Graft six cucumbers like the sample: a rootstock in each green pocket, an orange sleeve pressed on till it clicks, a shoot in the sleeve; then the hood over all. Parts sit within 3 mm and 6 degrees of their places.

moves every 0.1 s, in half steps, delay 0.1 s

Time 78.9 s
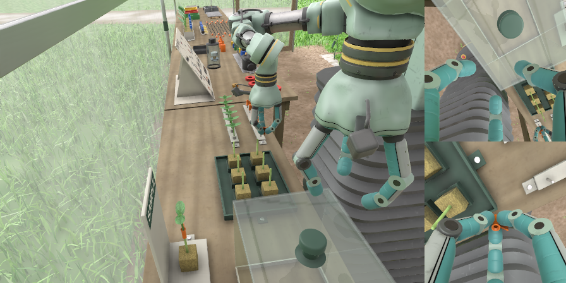C532 R530608441500600500579500561005t500490647i509505646m491506646e522545510 L535561324500600500400500492054t500535647i530482647m469483647e586506275

R494478425500458500500
R496478425500458500500
R496478425498458500500
R496478425498458500500
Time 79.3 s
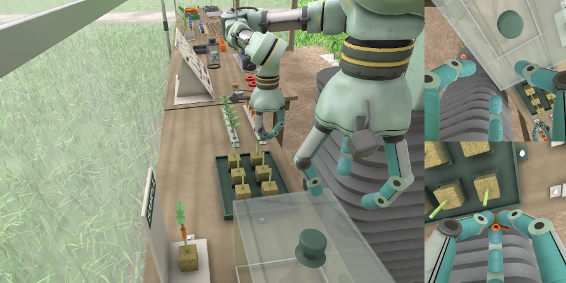C532 R529604426500600500560500580005t500490647i509505646m491506646e515541494 L535561324500600500400500492054t500535647i530482647m469483647e586506275

R496478427498458500500
R496476427500458502500
R496478427500458502500
R496478425500458500500
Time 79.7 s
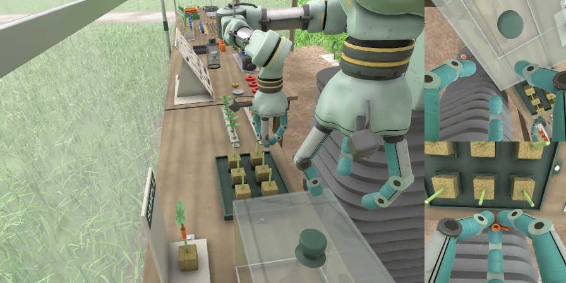C532 R528601414500600500539500592005t500490647i509505646m491506646e511536480 L535561324500600500400500492054t500535647i530482647m469483647e586506275

R494480425498458500500
R494482425498458500500
R496490431498460500500
R498508450500466500500
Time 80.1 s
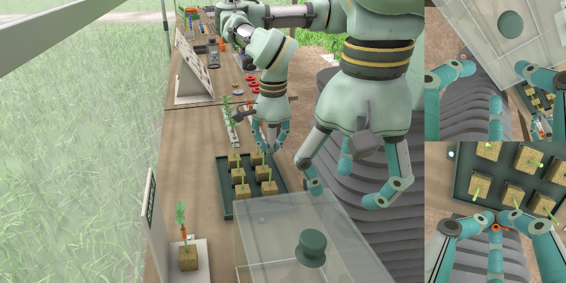C532 R527597398500600500509500600005t500490647i509505646m491506646e510531466 L535561324500600500400500492054t500535647i530482647m469483647e586506275

R500522472500476502500
R501520490500486502500
hold
R502500502
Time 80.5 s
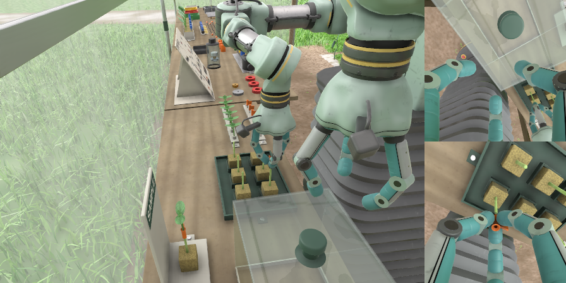C532 R526600391500600500493500600005t500490647i509505646m491506646e511531458 L535561324500600500400500492054t500535647i530482647m469483647e586506275

hold
Ri494498497m504496497
hold
R504500504500502500500
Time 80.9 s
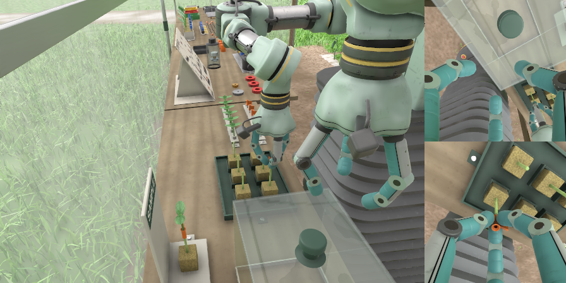C532 R526600390500600500491500600005t500490647i509506646m491506646e511531458 L535560324500600500400500492054t500535647i530482647m469483647e586506275

R503502506
R503504506500502500500
R502504504i496496498m506498498
R502506502
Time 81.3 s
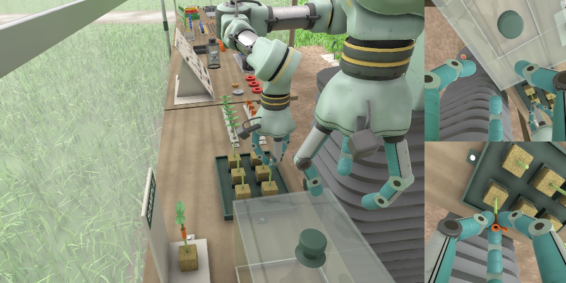C532 R526601391500600500492500600005t500490647i509506646m490505646e511532459 L535561324500600500400500492054t500535647i530482647m469483647e586506275

R502508502
R504510502
R502510502
R502508502
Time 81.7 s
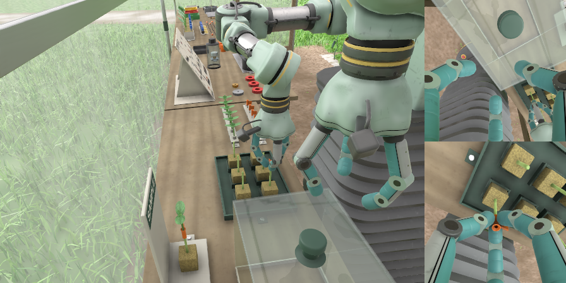C532 R526603391500600500492500600006t500490647i509506647m490506647e511533458 L535561324500600500400500492054t500535647i530482647m469483647e586506275

R502508500
R502508500
R502506502
R502504502
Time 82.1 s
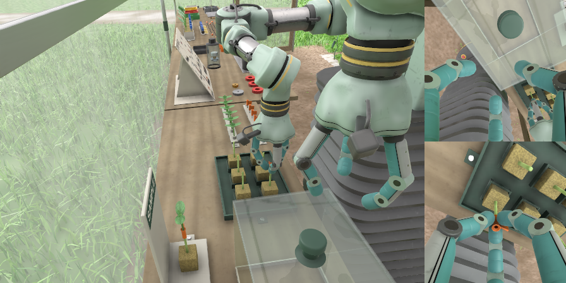C532 R526605391500600500492500600005t500490647i509506647m491506647e511534458 L535560324500600500400500492054t500535647i530482647m469483647e586506275

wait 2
R502498504
R502496504
R502492502i494497497
R502488502
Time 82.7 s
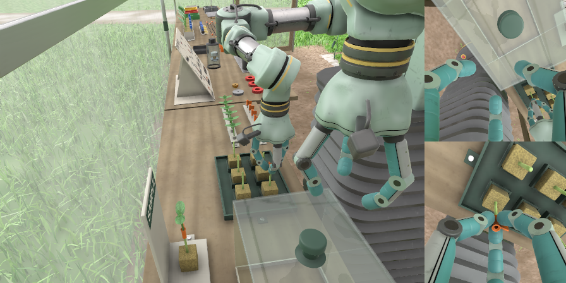C532 R526605391500600500492500600005t500490647i509506647m491506647e511534458 L535561324500600500400500492054t500535647i530482647m469483647e586506275

hold
hold
hold
hold
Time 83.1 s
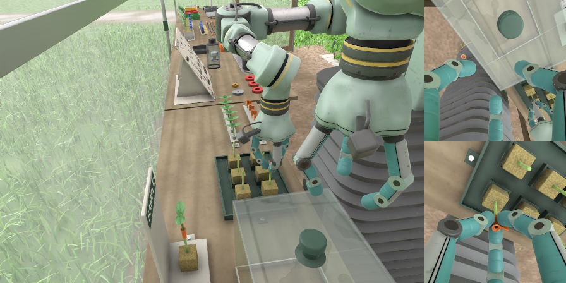C532 R526604391500600500492500600005t500490647i509506647m490506647e511534458 L535560324500600500400500492054t500535647i530482647m469483647e586506275

hold
R502496502
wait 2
R502500502
R502504502
R502506502
R502506502
